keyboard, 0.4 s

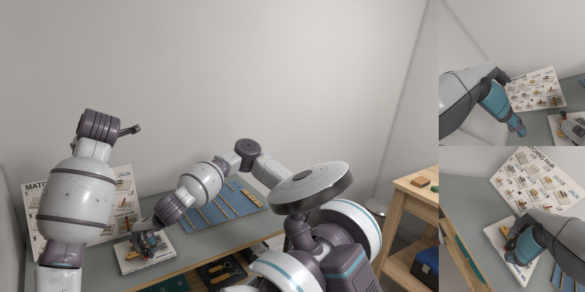R -249 810 858, 1 100 1, -82 0 57, 35, tips 21 30 153, 34 86 155, 9 85 155. L -367 435 793, -11 97 23, 70 24 -67, 119, tips 22 14 152, 30 -130 154, 6 -130 154. Base. Camera 884, 1 40 92, 100 -3 0

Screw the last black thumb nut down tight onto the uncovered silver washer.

R> d1 w1 q39
